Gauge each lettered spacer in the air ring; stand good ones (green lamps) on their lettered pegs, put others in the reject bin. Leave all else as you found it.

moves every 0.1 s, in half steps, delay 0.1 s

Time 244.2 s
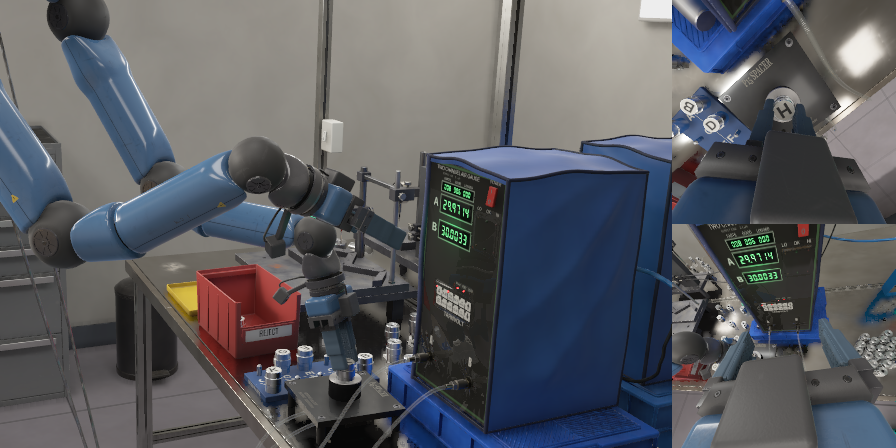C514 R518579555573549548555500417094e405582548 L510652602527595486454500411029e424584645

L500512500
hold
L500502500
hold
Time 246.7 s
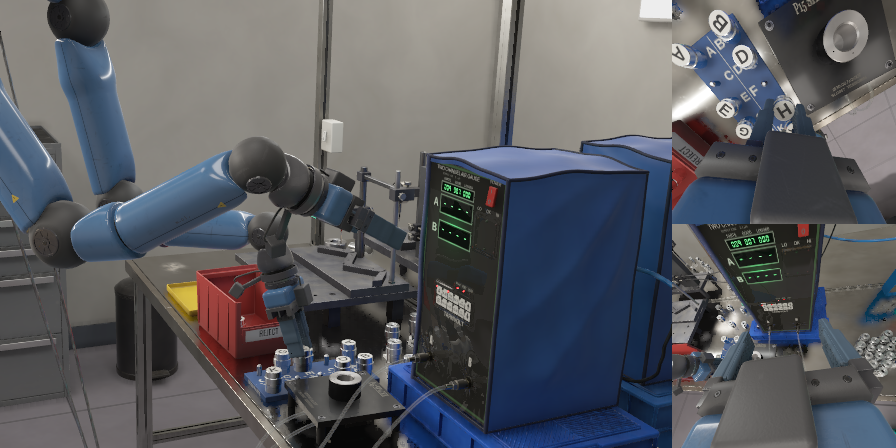C514 R518579555573549548555500417094e405582548 L489657625529595491471500404029e397597661

hold
L498498500
hold
hold
L500500498
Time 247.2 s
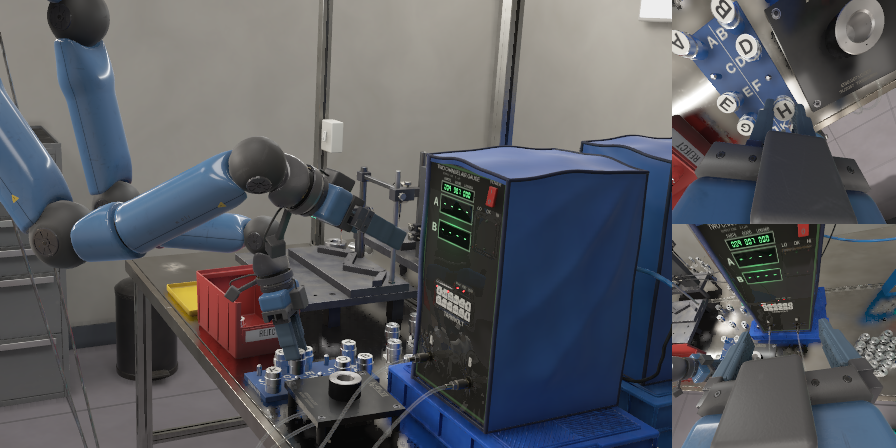C514 R518579555573549548555500417094e405582548 L488658626529595492472500404029e396597661

L500504498
L500508500
L500510500
L500508500
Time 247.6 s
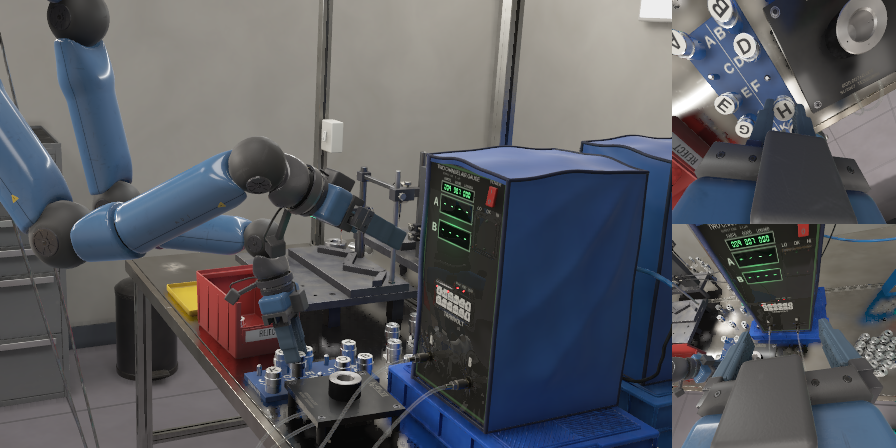C514 R518579555573549548555500417094e405582548 L488660626529595492472500404029e397597661

L500506500
L498508500
L498508500
L498508500
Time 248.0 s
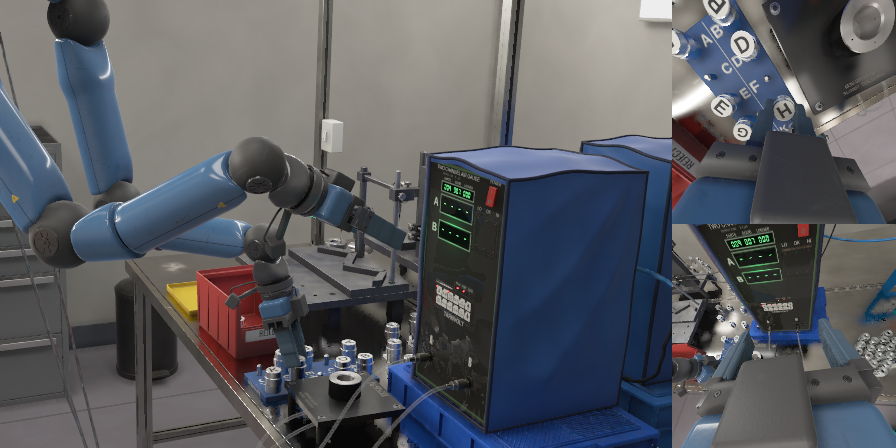C514 R518579555573549548555500417094e405582548 L488662626529595491472500404029e397597661

L498508500
L498508500
L498508500
L498508500
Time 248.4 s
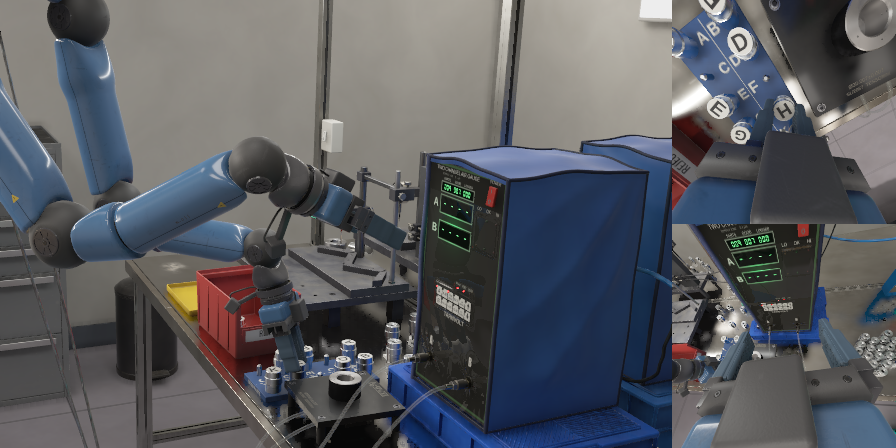C514 R518579555573549548555500417094e405582548 L488664626529595491472500404029e397597661

L498508500
L498506500
hold
hold
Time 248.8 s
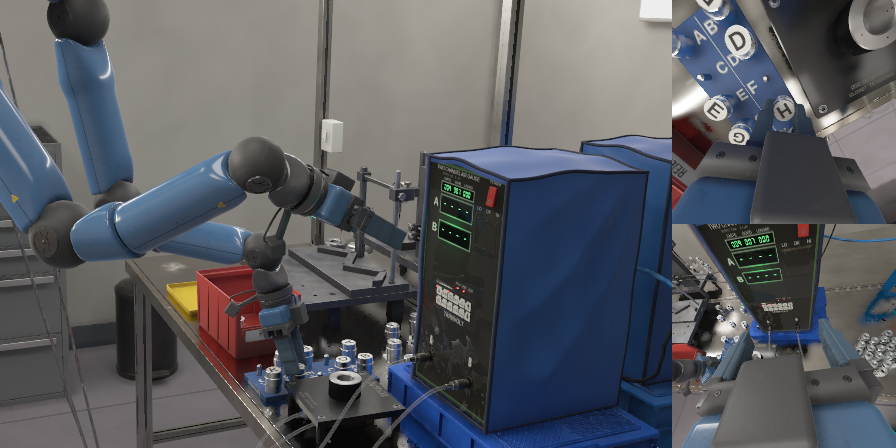C514 R518579555573549548555500417094e405582548 L488665626530595491472500404029e397597661

hold
L498502500500500502510
hold
L498500500
hold
L500498500
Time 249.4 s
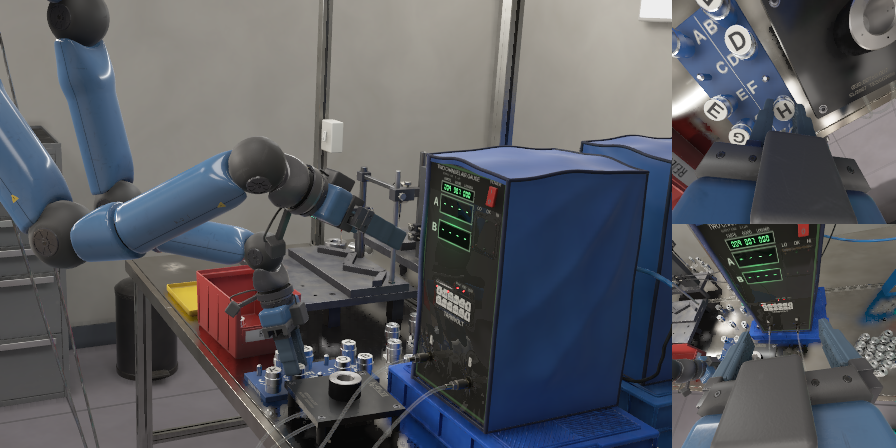C514 R518579555573549548555500417094e405582548 L488666626529595492472500404039e398597661

L500494500
L500478500
L499464504
L496452519500496500500
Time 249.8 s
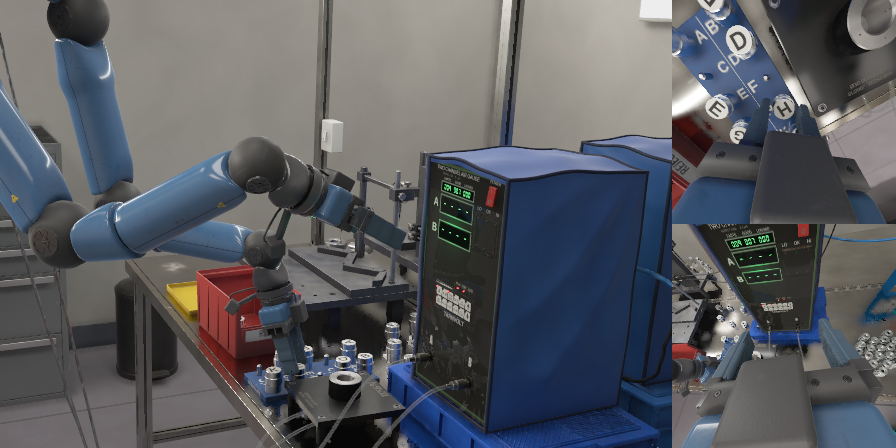C514 R518579555573549548555500417094e405582548 L488662626529595492472500404039e397597661

L492444539500490498500
L488440562500484498500
L484438581500480500500
L482440590500478500500
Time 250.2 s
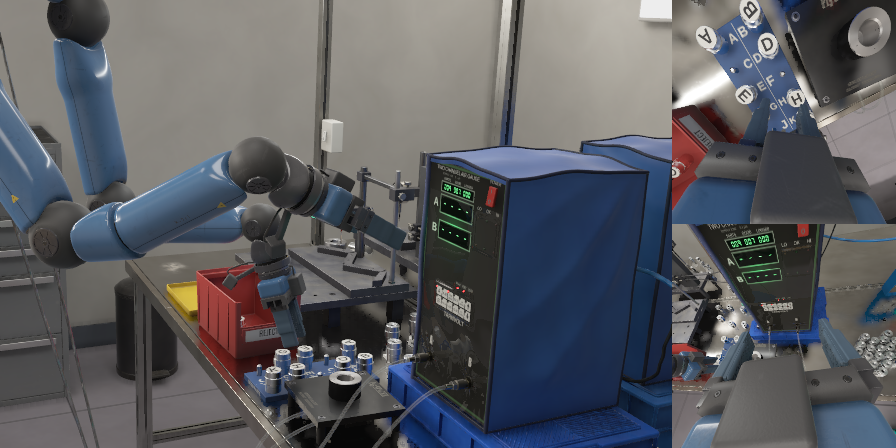C514 R518579555573549548555500417094e405582548 L486650636531595494481500402039e391599665

L483446594500476500500
L479454596500474500500
L476458601502474500500
L475466603502474500500
